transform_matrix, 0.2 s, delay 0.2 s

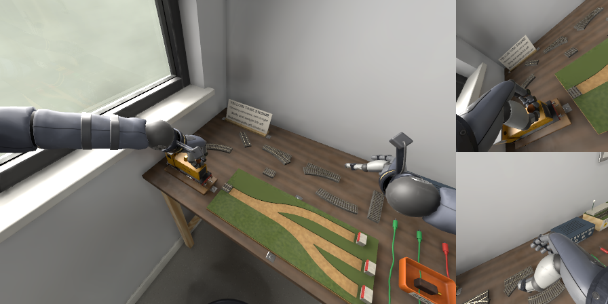R 497 -399 189, 74 20 -64, 26 -97 0, 76, tips 15 1 125, 21 92 125, 4 93 126, -12 93 121, -27 94 107. L 558 102 117, -1 1 -100, -85 52 1, 6, tips 17 -35 124, 24 -56 125, 6 -58 125, -10 -41 57, -22 -41 52. Base. Camera 132 0 610, 70 0 -72, 0 -100 0
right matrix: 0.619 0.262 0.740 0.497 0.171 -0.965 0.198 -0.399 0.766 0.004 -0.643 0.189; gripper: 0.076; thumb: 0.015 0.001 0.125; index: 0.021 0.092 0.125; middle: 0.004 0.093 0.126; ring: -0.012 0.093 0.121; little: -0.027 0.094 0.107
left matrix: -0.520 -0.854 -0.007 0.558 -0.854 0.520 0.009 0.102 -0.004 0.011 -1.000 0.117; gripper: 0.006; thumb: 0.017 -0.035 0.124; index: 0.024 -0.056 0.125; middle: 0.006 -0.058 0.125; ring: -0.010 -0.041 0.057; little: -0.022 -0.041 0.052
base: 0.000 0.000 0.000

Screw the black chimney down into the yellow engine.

right matrix: 0.619 0.261 0.741 0.497 0.171 -0.965 0.198 -0.399 0.766 0.004 -0.642 0.189; gripper: 0.077; thumb: 0.015 0.001 0.124; index: 0.021 0.093 0.126; ring: -0.012 0.092 0.122
left matrix: -0.839 -0.545 -0.002 0.560 -0.545 0.839 0.006 0.104 -0.002 0.006 -1.000 0.118; gripper: 0.000; thumb: 0.014 -0.050 0.118; index: 0.022 -0.047 0.122; middle: 0.006 -0.048 0.121; ring: -0.010 -0.042 0.056; little: -0.021 -0.041 0.051
